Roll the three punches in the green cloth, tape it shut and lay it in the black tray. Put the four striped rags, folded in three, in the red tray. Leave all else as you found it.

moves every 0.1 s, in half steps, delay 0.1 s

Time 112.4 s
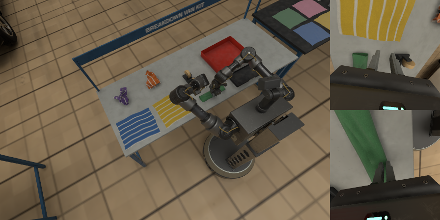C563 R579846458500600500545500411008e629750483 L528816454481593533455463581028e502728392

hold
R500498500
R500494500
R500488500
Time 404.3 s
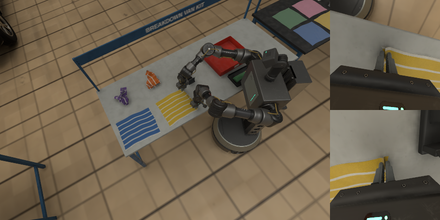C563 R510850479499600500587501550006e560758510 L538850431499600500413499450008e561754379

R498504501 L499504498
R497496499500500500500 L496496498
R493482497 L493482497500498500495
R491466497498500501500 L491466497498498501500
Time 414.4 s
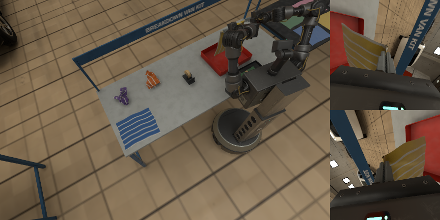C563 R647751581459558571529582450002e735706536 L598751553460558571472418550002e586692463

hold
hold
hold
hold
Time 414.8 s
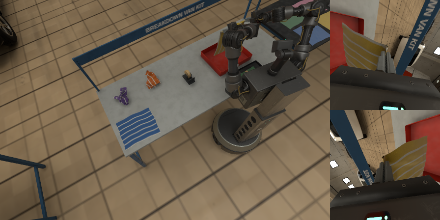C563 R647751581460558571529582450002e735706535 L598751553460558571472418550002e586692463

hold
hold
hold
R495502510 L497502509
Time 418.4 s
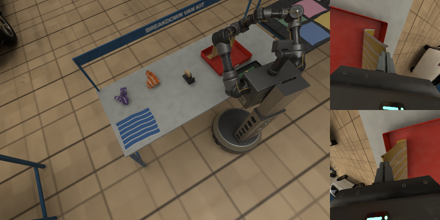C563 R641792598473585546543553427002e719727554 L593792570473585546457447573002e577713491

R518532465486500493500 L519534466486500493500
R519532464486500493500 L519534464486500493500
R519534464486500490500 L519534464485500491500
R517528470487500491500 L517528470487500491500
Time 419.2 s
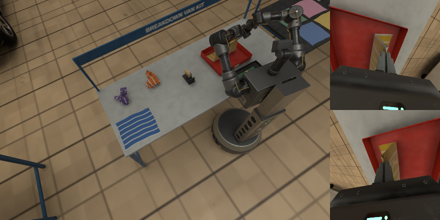C563 R647803587481593533547538420002e720729555 L599803559481593532453462580002e573717493

hold
hold
hold
L500500500
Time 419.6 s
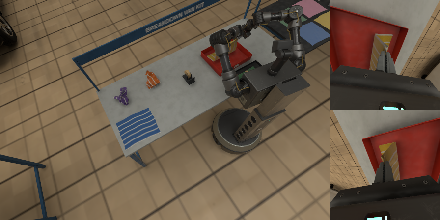C563 R647803587481593533547538420002e720729555 L599803559481593532453463580002e574717493

R500500500
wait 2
L500500500
R500500500
R498502501497500499500 L498502501
R499508503494500499500 L499508503497502499500
R498514504494502499500 L496514505496502498500
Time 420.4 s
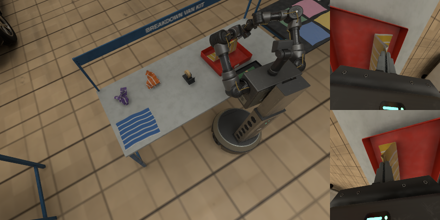C563 R647803587481593532547537420002e720729555 L599803559481593532453463580002e574717493

R494522509493500497500 L494522509495502496500e498512508
R493528514495500496500 L491526515495500496500
R489530519496500498500 L489528519496500498500
R487528525 L488530522496500498500
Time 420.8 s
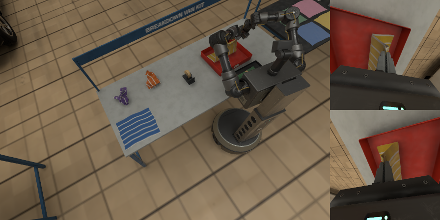C563 R646808590483595528548532418002e717732557 L597808561484594529453467582002e573720495

R485530529499500498500 L486530526
R483530530499500498500 L483530530
R483530530 L483530532500500500500
R483528530 L483530530499500498500
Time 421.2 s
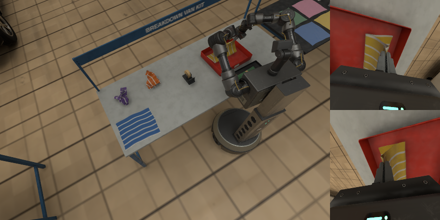C563 R643815595484595526548531418002e712737558 L594814567484595527452468582002e573725500

R485528529 L485528529
R486528526500500500500 L486528526
R486528526 L486528526
R486528526 L486530526
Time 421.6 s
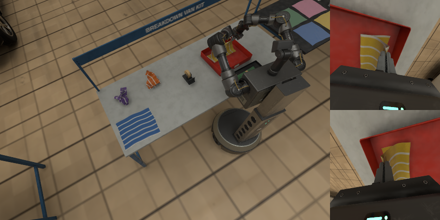C563 R639821601484595526548531418002e706742560 L591821573485595527452469582002e573731504

R486530526 L487530528
R486530526 L486528526
R486528526 L486528526e499536517
R486526523 L486526523e499534517
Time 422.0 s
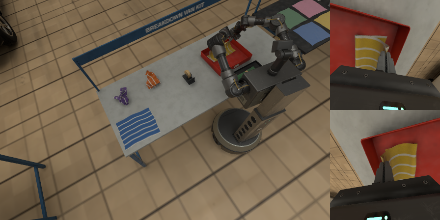C563 R636827607484595526548530418002e701747561 L588827579485595527452469582002e574737507

R490520521 L489522519e501526513
R493512514 L491512513
R499504506
L500498500
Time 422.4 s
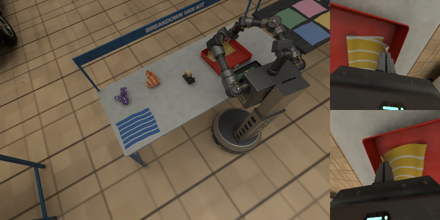C563 R634831611484595526548531418002e697751561 L586831582485595527452469582002e574743510

hold
hold
hold
R499506498497500499500 L502506499497500499500
R501510497496502498500 L502510496494500499500
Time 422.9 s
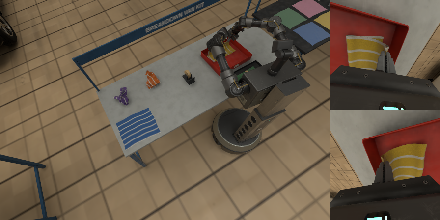C563 R634831611484595526548531418002e697751561 L586831582485595527452469582002e574743510

R503518493492502495500 L503518493492498498500
R505522490491500494500 L505522490491498497500
R506524484491498494500 L507526486490500495500
R510524482490500495500 L510524482491500494500
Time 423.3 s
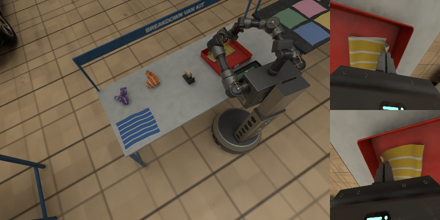C563 R635834609487597522548526416002e694753561 L587834581486597522451474583002e575745511

R511524481490500495500 L511524481491500494500
R511524481490500495500e492504498 L511524481490500495500
R510522482491500494500e491502497 L510522482490500495500
R509520480491500494500e494508499 L509520480491500494500
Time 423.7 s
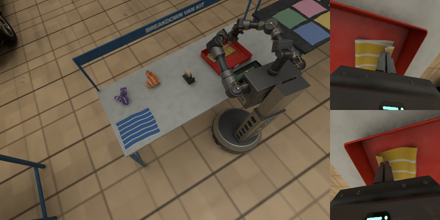C563 R637839606491598515549518415002e693755561 L589839577490598515450482585002e574748512

R510520479490500495500 L509520480491500494500
R510520482490500495500 L510520482491500494500
R510518482492500495500 L510518482490500495500
R510518482492500495500 L510518482491500497500
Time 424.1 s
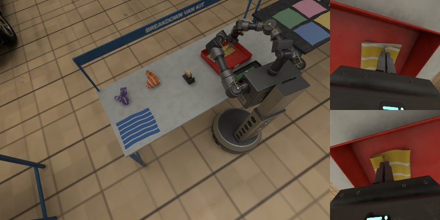C563 R639844602494599509550510414002e692757561 L591844573494599509450489586002e574751513

R509514487495500496500 L509514485493500497500
R505510490495500496500 L505510490496500498500
L501506494
hold
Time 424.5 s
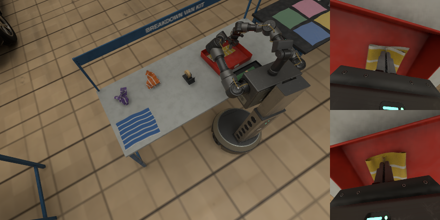C563 R641847599497600505550505414002e691759561 L592846570497600505449494586002e573753513

hold
hold
R502500496501500502540 L502500496500500500540
R505500492501500502540 L503500493501500497540
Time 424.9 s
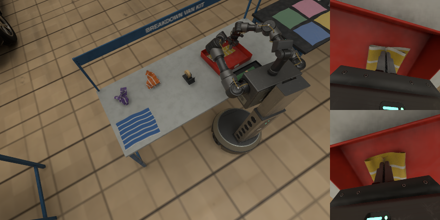C563 R641847599498600504550505414002e691759561 L593847570497600504449495586002e573753513

R508498490500500500540 L505500490501500497540
R507496486500498500538 L509498487500502500540
R508498483 L509498485500502500532
R511500484 L509498485500500500500
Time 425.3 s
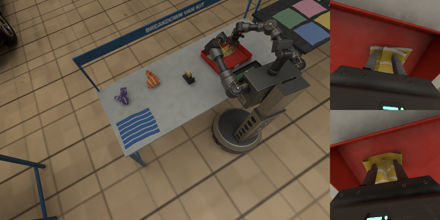C563 R642846596497600505551505414052e694758562 L594847568497600505450495586046e572752513

R509500487500502500500 L506500487
R505500492 L505500490
R502500496
hold
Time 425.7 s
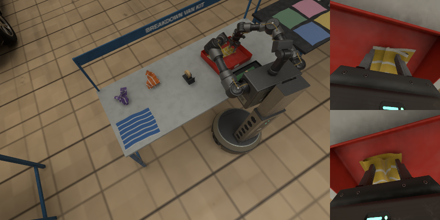C563 R644846594497600505550506414056e697758563 L595847565498600505450495586056e570752512

R502500499
hold
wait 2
R499500498500500500480 L501502502500500500480
R497502499 L502502503
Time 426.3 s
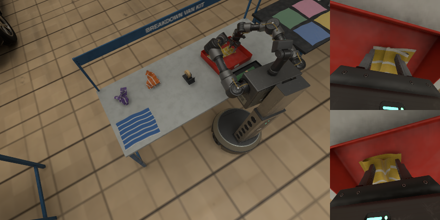C563 R644847594497600505550506414056e698757563 L595846565498600505450495586056e570752512

R497504502499498498500 L502504506497500499500
R495506503 L503504508
R495504503497500499500 L503506508
R496502500497500499500 L502504506
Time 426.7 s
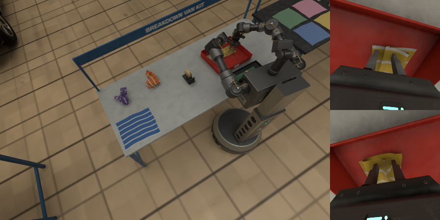C563 R643847594498600504551505414036e696758562 L596847567498600503450496586036e572753513

hold
hold
R500500500
hold
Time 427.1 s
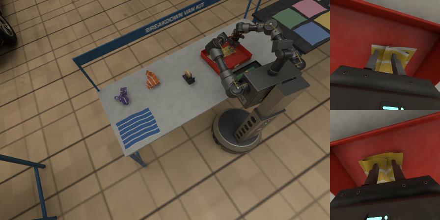C563 R643848594498600503551503414036e694759562 L596848567498600503450496586036e573753513

R500500500500500500497 L500500500499500498497
hold
hold
R500500500500500500497 L500500500500500500497
hold
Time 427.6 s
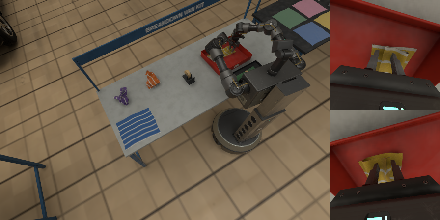C563 R642848594498600503551503414033e694759562 L596848567499600503450497586033e572754513

R500500500500500500497 L500500500500500500497
hold
R500500500500500500497 L500500500500500500497
hold
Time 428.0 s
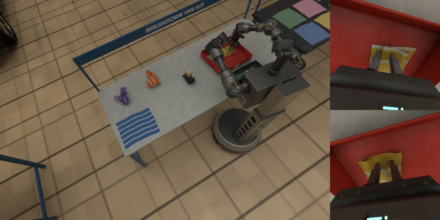C563 R642848594498600503551503414027e694759562 L596848567499600503450497586027e573754513

R500500500500500500497 L500500500500500500497
hold
R502500499500500500497 L499500498500500500497
hold
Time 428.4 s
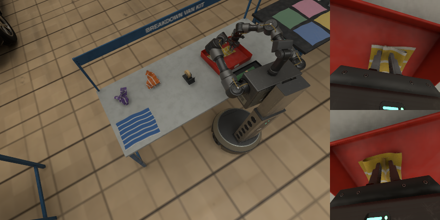C563 R642848594498600503551503414021e694759562 L596848568499600503450497586021e573754513

R500498500500500500497 L502498499500500500497
hold
R500500500500500500497 L500500500500500500497
hold
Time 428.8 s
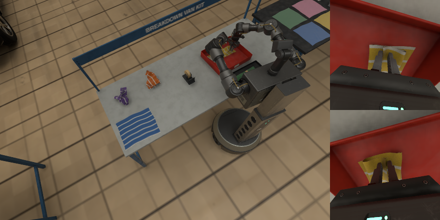C563 R643848594498600503551503414015e694759562 L596848567499600503450497586015e572753513

R500500500500500500497 L500500500500500500497
hold
R500500500500500500497 L500500500500500500497
hold
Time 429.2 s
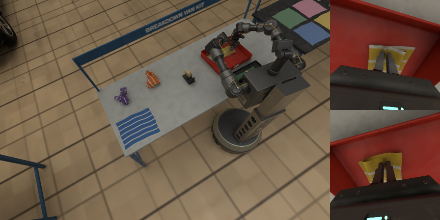C563 R643848594498600503551503414009e694759562 L596848567499600503450497586009e572753513

hold
hold
hold
L500504500500500500496
hold
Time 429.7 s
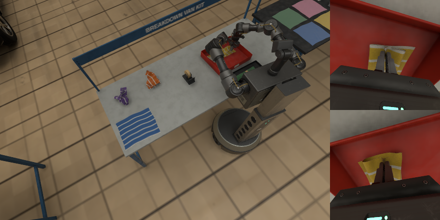C563 R643848594498600503551503414003e694759562 L596847567498600503450497586004e573753513

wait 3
L501510497498500501508
hold
hold
L499508498499500498508
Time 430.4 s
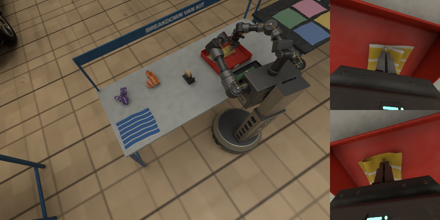C563 R643848594498600503551503414003e694759562 L596847567498600503450496586004e573753513

hold
hold
hold
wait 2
R500496500499500498500 L498502501497500499490
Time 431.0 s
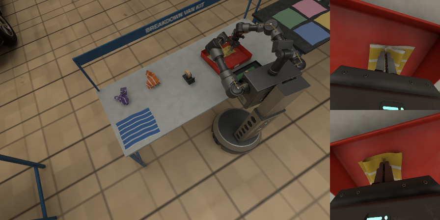C563 R643848594498600503551503414003e694759562 L596847567498600503449496586005e573753513

R500492500498500497500 L500498500496500498500
R500486500495500496500 L499492498493500497500
R499482498492500495500 L501488497492500495500
R499480498492500495500 L499486498492500495500
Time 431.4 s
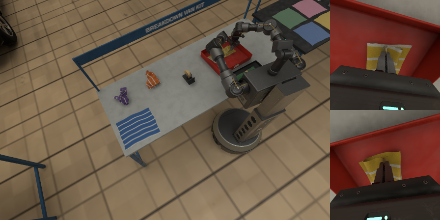C563 R643845594500600500551500414003e693758561 L596845567500600500449500586003e573753513

R501480497492502495500 L499482498492500495500
R501482497492502495500 L501484497492500495500
R499486498495500496500 L502488499
L500494500497500499500
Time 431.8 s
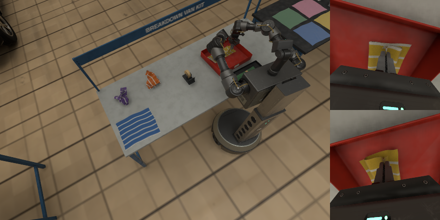C563 R643842594503600495550494414003e688757559 L596842567503600495449506586003e575752514

hold
hold
hold
hold
R499492503501500502500 L500494500503500501500
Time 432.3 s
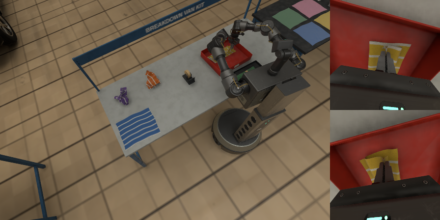C563 R642841594504600495550493414003e686757558 L596842567503600494449507586003e576752514

R499486506504500502500 L500486500504500502500
R499476506507498503500 L498474501507498503500e493474490
R496468505508498505500 L497468499508498505500
R496462505509498506500 L496464500510498505500
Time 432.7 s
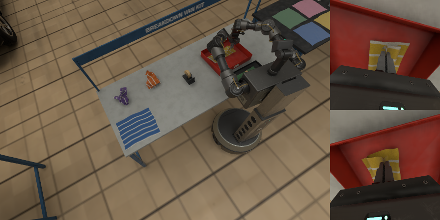C563 R642839595503600497551496414003e688755558 L596839567502600497449504586003e575749513

R498462504509498506500 L497464499510498505500
R498462504509498506500 L498464501509498506500
R498462501509498506500 L500462500509498506500
R501458497509498506500 L502460496509498506500
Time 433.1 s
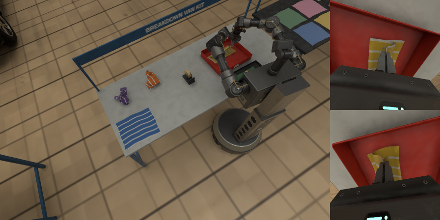C563 R642831596498600503552504415003e693749559 L595832567498600504448496585003e573743510

R504456495508500505500 L505458492508500505500
R505454492508500505500e529464493 L505458490508500505500
R505456490508500505500e531464492 L504458488508500505500
R507456488508500505500e533466493 L506460487508500505500
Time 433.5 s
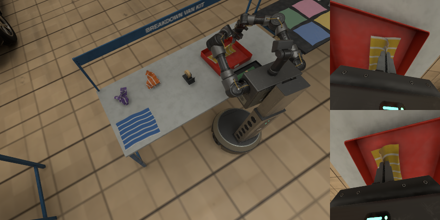C563 R642822595494599509552511416003e699742558 L596823566494599510448489584003e572737506

R506456487508500505500 L509460487508500505500
R507458488508500505500 L509462487509500506500
R507462486506500506500 L507464486508500505500e503466479
R507462486506500506500e528468489 L507464486508500505500e503468479
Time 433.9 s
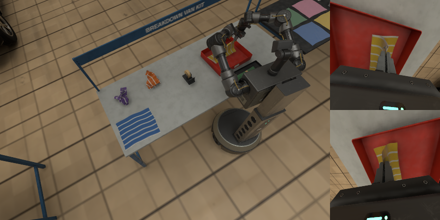C563 R643813592491598515552518416003e705736557 L597815564491598515448482584003e571730503

R509464485508500505500e524460482 L508466483505500504500e503472482
R509464485507500503500e524462482 L510466482505500504500
R508466483505500504500 L508468483508500505500
R507472486505500504500 L509476487
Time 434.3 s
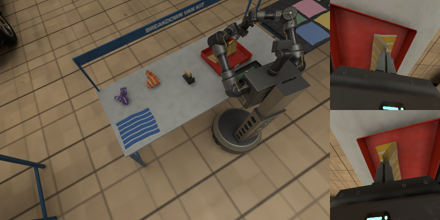C563 R645805589488597520551524417003e711729554 L599808560488597520449477583003e572724498

R505482490504500502500 L506484491504500502500
R504490495 L502492496
hold
hold
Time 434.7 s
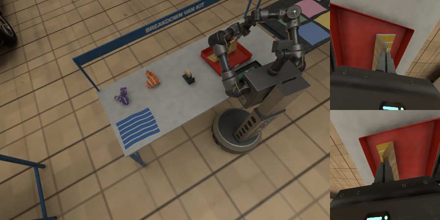C563 R646801587486596523551527418003e715726553 L600804558486596523449473582002e572721496

hold
hold
hold
hold
hold
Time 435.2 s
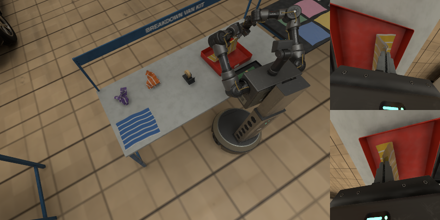C563 R646801587486596523551527418003e715726553 L600804558486596523449473582002e572721496

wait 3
R499504503501500502500 L498502501
R499510506 L493506504501500502500
R496516512 L489514509
R492522517502500499500 L486522516
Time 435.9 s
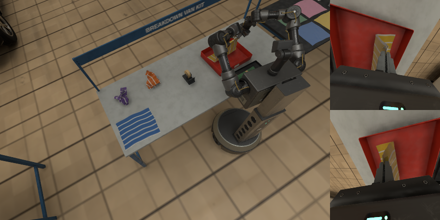C563 R646802588485596523551528418003e715727553 L599805559485596523449472582002e572721496

R488528522 L485528521
R483530525 L484530527
R482530528 L484530527
R483532530 L482532528
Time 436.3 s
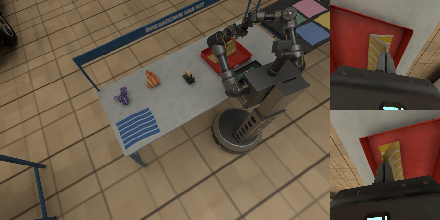C563 R643808593486596524551528418003e711730555 L596811564485596523449473582002e571726499

R483532530 L483532530
R482534531 L483532530
R480532532 L482532531
R480534532 L480532532
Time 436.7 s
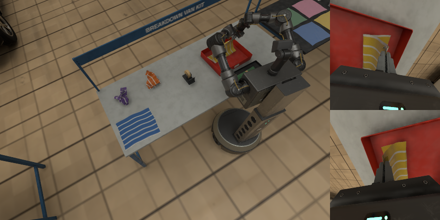C563 R640815599486596524551527418003e705736557 L593818570485596523449473582002e572731503

R478532533 L478532533
R479532535 L480532532
R483532530 L483532530
R487530525 L486532523
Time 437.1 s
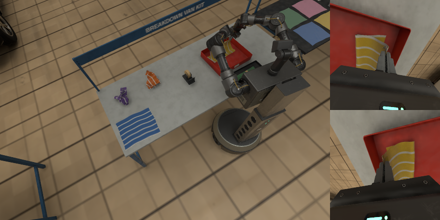C563 R635822606486596523551527418003e698743558 L588824576486596523449473582002e572738507

R490530514500500500500 L491528513500500500500e504518509
R496526505497500499500 L498524504499500498500e504512507
R500520500496500498500 L500518500498500497500
R502512499 L502514499496500498500
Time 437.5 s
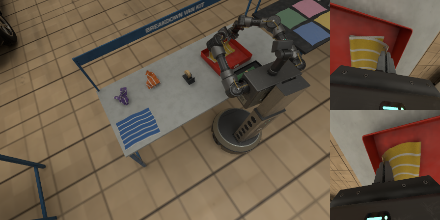C563 R634828609486597522551526418003e694748559 L587830579486597522449474582003e573742510

R501506497499500498500
hold
hold
hold
R503506498497500499500 L501504497499500498500
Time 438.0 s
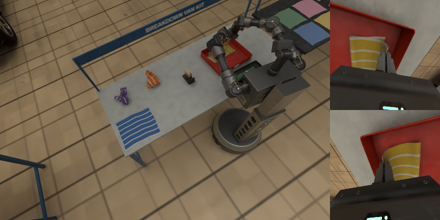C563 R634829609487597521551525418003e692749559 L587832579487597521449476582003e574744510

R505512497493500497500 L501508494496500498500
R507518493490500495500 L500514493495500496500
R508520490488500493500 L502518492492500495500
R510520486491500494500 L503518491491500494500
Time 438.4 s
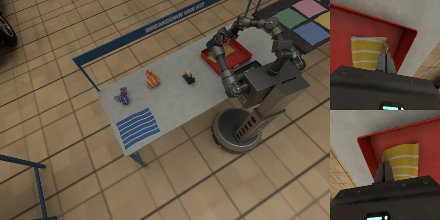C563 R635832608489598517552520417003e691751559 L587833578489598519449478583003e573745511

R512520485492500495500 L505516490491500494500
R514520481492500495500 L507516486492500495500
R516518480492500495500 L509516485491500497500
R515516479491500494500 L508516483490500495500
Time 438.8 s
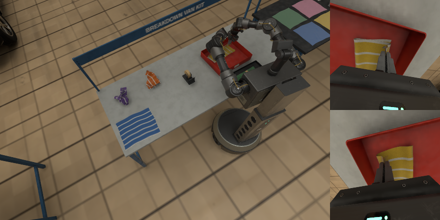C563 R637836605493599511552513416003e689753559 L588837576493599513448485584003e573748511

R515514479491500494500 L508514483490500495500
R512514478491500494500e496498498 L509512480490500495500
R512512478491500494500 L509510480490500495500
R510508482491500494500 L507506486491500494500
